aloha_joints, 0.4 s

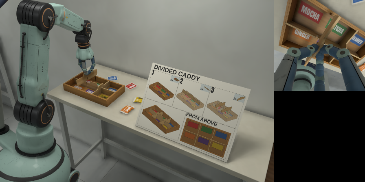R joints -19 -1 112 -5 58 107, 362 117 957, 1 0 -100, 6 -100 0, 0, tips 0 -10 147, 5 5 145, -5 4 146. Torso joints 150. Base. Camera -459 -827 1647, 67 50 -55, 60 -80 1
[-0.325, -0.021, 1.957, -0.080, 1.011, 1.872, 0.00, 0.000, -0.010, 0.147, 0.005, 0.005, 0.145, -0.005, 0.004, 0.146, 0.150, 0.000, 0.000, 0.000]

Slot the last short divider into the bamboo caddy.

[-0.327, -0.013, 1.964, -0.074, 1.000, 1.834, 0.12, 0.001, 0.012, 0.133, -0.016, -0.010, 0.127, 0.014, -0.015, 0.128, 0.150, 0.000, 0.000, 0.000]
